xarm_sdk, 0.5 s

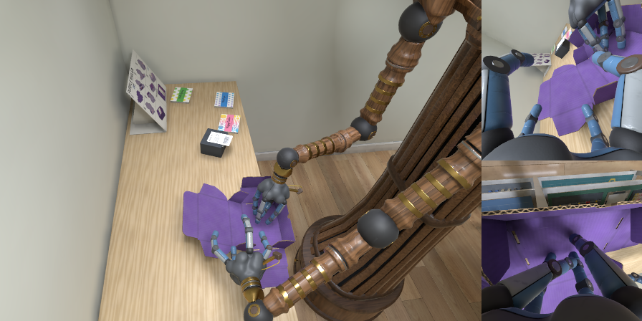R 589 -3 29, 28 25 -93, 69 62 37, 0, tips 0 28 160, 29 5 189, -1 37 190, -35 4 188. L 725 150 160, 3 -98 -18, -98 1 -22, 146, tips 0 85 180, 80 0 179, 0 -80 179, -80 0 180. Base. Camera 846 663 1107, -14 -67 -73, -99 16 5
right.set_servo_cartesian([589.1, -3.4, 28.8, 158.3, 0.0, 131.7])
right.set_gripper_position(0)
right.move_thumb(0.0, 27.9, 160.2)
right.move_index(29.2, 5.5, 189.0)
right.move_middle(-0.8, 36.6, 190.4)
right.move_ring(-35.0, 3.6, 187.8)
left.set_servo_cartesian([725.1, 150.0, 160.0, -129.7, -73.5, -139.7])
left.set_gripper_position(635)
left.move_thumb(0.0, 85.4, 179.5)
left.move_index(80.3, 0.3, 179.4)
left.move_middle(-0.2, -80.2, 179.4)
left.move_ring(-80.3, -0.3, 179.6)
base.move(0.0, 0.0, 0.0)

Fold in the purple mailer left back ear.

right.set_servo_cartesian([588.4, -2.8, 19.0, 159.0, -0.1, 131.5])
right.move_thumb(0.0, 28.7, 159.1)
right.move_index(34.7, 2.5, 189.9)
right.move_middle(-0.8, 33.9, 189.2)
right.move_ring(-33.3, -1.4, 189.8)
left.set_servo_cartesian([729.7, 146.1, 160.4, -129.0, -73.5, -140.8])
left.set_gripper_position(675)
left.move_thumb(0.0, 87.5, 178.9)
left.move_index(87.6, 0.3, 178.5)
left.move_middle(-0.2, -87.4, 178.5)
left.move_ring(-87.7, -0.3, 179.2)
base.move(-0.1, 0.0, 0.0)
